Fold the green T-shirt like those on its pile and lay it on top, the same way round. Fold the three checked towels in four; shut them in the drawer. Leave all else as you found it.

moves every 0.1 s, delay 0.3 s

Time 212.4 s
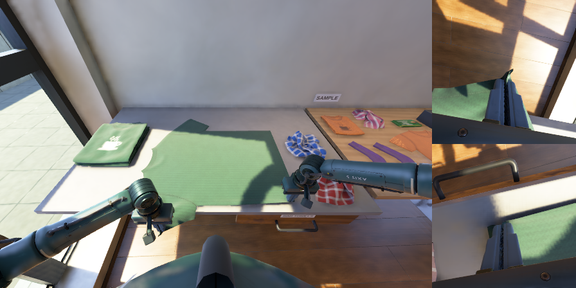C542 R571652334500600508400500502002e613557280 L451651307501600500400501502003e389593264 E500541

R500499466496500500500e510494488 L500500466499500500500
R499499468 L500500468
R499500471497500500500 L500500472e492495489
R500501477 L500500478
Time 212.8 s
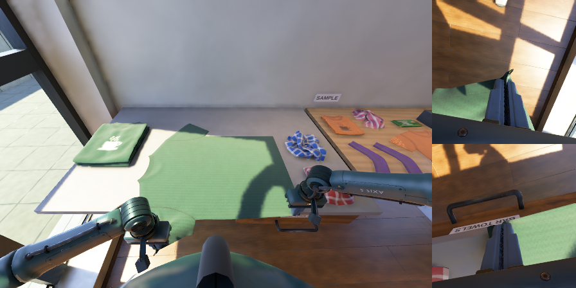C542 R571652320500600503400500502002e617555275 L451651293500600500400500501003e384592257 E500541

R500500485 L500500485
R500500492499500500500 L500501492
L500500497
hold
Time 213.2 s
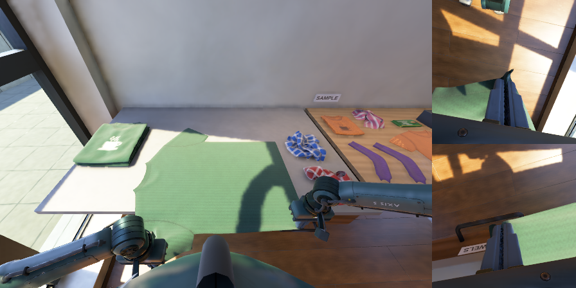C542 R571652311500600501400500502002e619554271 L451651284500600499400500501003e382591254 E500541

hold
hold
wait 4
L500499500
R500498500 L500493502
